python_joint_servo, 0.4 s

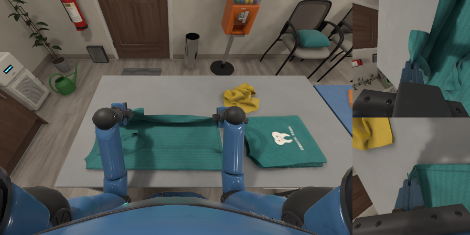R joints 1 3 125 1 -96 -91, 525 -219 852, 52 1 -85, -85 0 -52, 4. L joints 4 2 136 3 -96 -90, 517 238 923, 68 0 -74, -74 -5 -68, 4. Torso joints 574. Base. Head 0 56. Camera 101 0 1488, 56 0 -83, 0 -100 0
right.servo_j([0.013, 0.052, 2.178, 0.012, -1.684, -1.581])
right.gripper.move(0.004)
left.servo_j([0.075, 0.028, 2.381, 0.048, -1.668, -1.573])
left.gripper.move(0.004)
torso.move(0.574)
base.move(0.000, 0.000, 0.000)
head.move(0.000, 0.977)

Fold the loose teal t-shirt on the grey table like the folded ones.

right.servo_j([0.014, -0.036, 2.233, 0.014, -1.587, -1.583])
right.gripper.move(0.001)
left.servo_j([0.093, -0.150, 2.475, 0.066, -1.536, -1.449])
left.gripper.move(0.002)
head.move(-0.002, 0.978)
